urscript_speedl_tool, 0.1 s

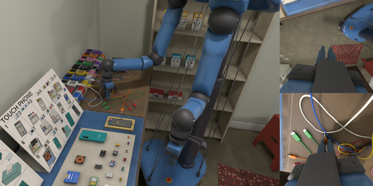R -146 773 1094, 0 100 0, -46 0 89, 11. L 186 679 543, 0 100 0, 49 0 87, 13. Base. Camera 792, 4 55 83, 100 -8 0

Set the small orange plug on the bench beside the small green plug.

speedl(in_tool([0.000, 0.000, 0.000, -0.02, 0.01, 0.03]), a=5) # right
rq_move(199) # right
speedl(in_tool([0.000, 0.000, 0.000, 0.00, 0.00, 0.00]), a=5) # left
rq_move(219) # left
set_base([0.000, 0.000, 0.00])
